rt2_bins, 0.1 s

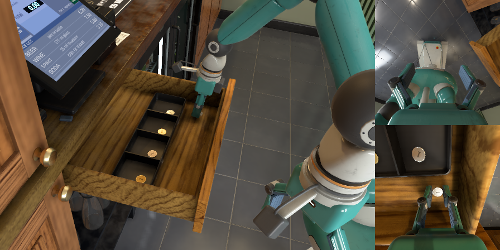R 227 -600 17, 9 -9 -99, -71 -71 0, 24. L 432 -73 244, 0 0 -100, 0 -100 0, 96. Camera 715 33 650, -44 -61 -66, -85 52 9

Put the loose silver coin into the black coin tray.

0 128 128 128 128 128 128 218 128 128 128 128 128 128 0
